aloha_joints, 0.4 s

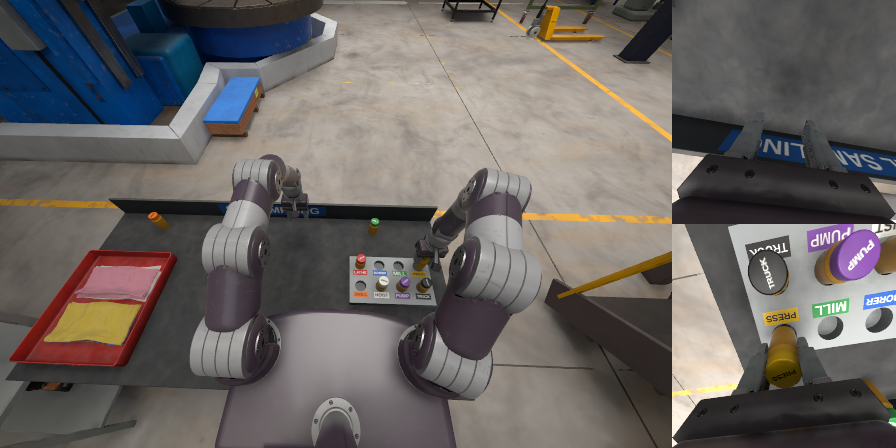R joints 20 39 37 89 1 14 -22, 407 -313 88, 0 0 -100, -2 100 0, 38. L joints -1 58 15 66 0 41 2, 562 183 129, 0 0 -100, -3 100 0, 54. Torso joints 814. Base. Camera 16 2 879, 57 3 -82, 5 -100 0
[-0.010, 1.007, 0.268, 1.151, 0.002, 0.716, 0.034, 0.57, 0.346, 0.683, 0.641, 1.561, 0.013, 0.251, -0.383, 0.41, 0.814, 0.000, 0.000, 0.000]

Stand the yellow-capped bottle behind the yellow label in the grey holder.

[-0.010, 1.007, 0.268, 1.151, 0.002, 0.716, 0.034, 0.57, 0.344, 0.695, 0.644, 1.554, 0.014, 0.244, -0.381, 0.36, 0.814, 0.000, 0.000, 0.000]
